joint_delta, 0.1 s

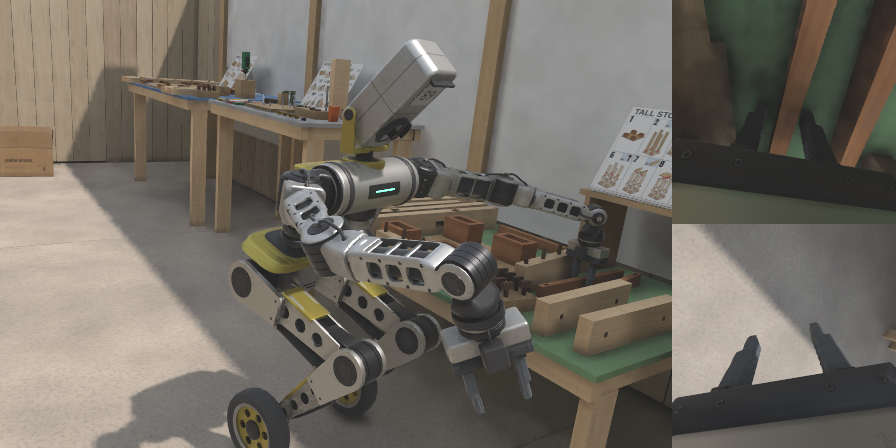R joints 83 36 -55 35 -97 91 -140, 622 -361 163, 21 35 -91, 65 65 40, 59. L joints 69 70 -79 35 -87 80 -141, 383 676 23, 0 0 -100, 96 -27 0, 39. Torso joints 19. Base. Camera 920 -1085 595, -64 73 -26, 73 67 8

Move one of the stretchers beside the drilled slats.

L500500500499500500500461 B500500500
